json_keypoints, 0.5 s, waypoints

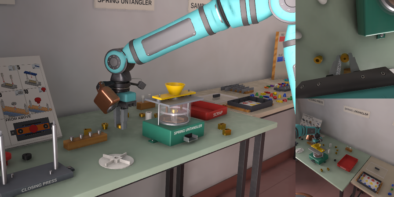R 671 263 38, -1 0 -100, -100 -3 1, 24. Camera -207 982 396, 70 -68 -23, -69 -72 2
{"arm": {"points": [671.3, 263.8, 158.4, 692.4, 263.8, 38.2, 648.6, 262.6, 38.5]}}

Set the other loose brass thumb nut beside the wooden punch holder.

{"arm": {"points": [670.1, 264.1, 133.5, 688.3, 262.9, 13.5, 652.3, 264.2, 13.4]}}
